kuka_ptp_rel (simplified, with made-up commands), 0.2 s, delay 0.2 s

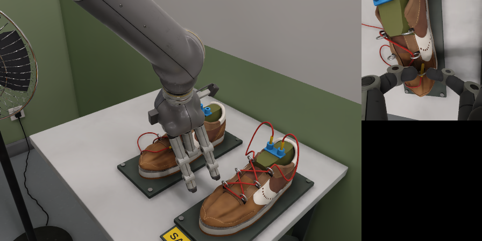R joints 18 23 -13 111 24 48 52, 582 -191 92, 32 18 -93, -46 -83 -31, 15, tips 0 -20 158, 30 125 157, 0 18 160, -30 124 157. Torso joints 684. Camera 36 -491 551, 74 40 -54, 48 -87 3

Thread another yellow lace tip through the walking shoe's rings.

PTP_REL {A1 3.62, A2 4.41, A3 1.70, A4 -5.56, A5 -2.84, A6 10.12, A7 -5.85}
GRIP(11.9)
